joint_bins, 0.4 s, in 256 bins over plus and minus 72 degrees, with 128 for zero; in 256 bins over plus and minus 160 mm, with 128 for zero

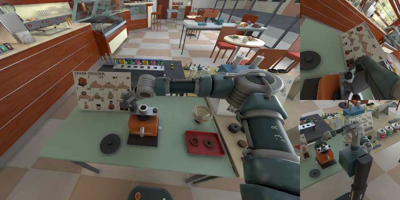R joints 96 20 -99 106 72 -50 37, 478 144 200, 0 -1 -100, 54 84 -1, 22, tips 15 21 124, 16 73 125, 6 43 74, -10 40 65, -22 40 59. Torso joints 693. Base. Head 6 46. Camera 134 6 636, 69 7 -72, 10 -99 0

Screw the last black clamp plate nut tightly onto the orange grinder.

117 126 142 107 178 119 30 57 128 128 128 128 128 128 128 128 128 128 129 129 128 128 128 127 128 128 128 128 128
